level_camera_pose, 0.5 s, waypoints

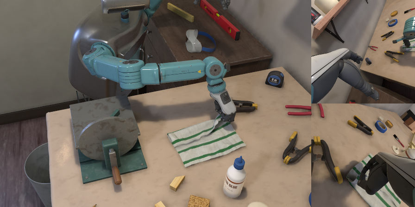R 247 862 868, -7 97 23, 54 23 -81, 0, tips 17 40 106, 19 53 107, 7 45 63. L 210 548 1179, 0 100 0, -93 0 38, 96, tips 15 12 123, 21 -106 124, 4 -106 125. Camera 902, -1 67 74, 100 1 0
R562715467493597523554523419000t500500500i500500500m500500500 L552637545500600500407500538096t500500500i500500500m500500500

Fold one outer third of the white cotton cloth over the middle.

R566721463493597522554522419000t501504498i501497498
